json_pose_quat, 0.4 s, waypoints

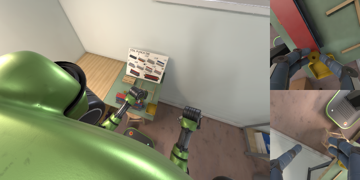R 409 -218 157, 0 0 -100, -71 70 0, 58, tips 0 -38 145, 12 37 147, -12 37 146. L 404 144 112, 0 0 -100, 92 -39 0, 18, tips 0 18 145, 12 -18 147, -12 -18 146. Base. Head 30 60. Camera 90 33 872, 43 25 -87, 50 -87 0
{"right": {"position": [0.409, -0.218, 0.157], "rotation": [0.001, 0.386, -0.923, 0.001], "gripper": 0.058, "thumb": [0.000, -0.038, 0.145], "index": [0.012, 0.037, 0.147], "middle": [-0.012, 0.037, 0.146]}, "left": {"position": [0.404, 0.144, 0.112], "rotation": [0.001, -0.832, -0.555, 0.001], "gripper": 0.018, "thumb": [0.000, 0.018, 0.145], "index": [0.012, -0.018, 0.147], "middle": [-0.012, -0.018, 0.146]}, "base": [0.000, 0.000, 0.000], "head": [0.524, 1.048]}

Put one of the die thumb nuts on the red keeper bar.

{"left": {"position": [0.404, 0.145, 0.108], "gripper": 0.003, "thumb": [0.000, 0.008, 0.142], "index": [0.012, -0.008, 0.144], "middle": [-0.012, -0.010, 0.144]}}
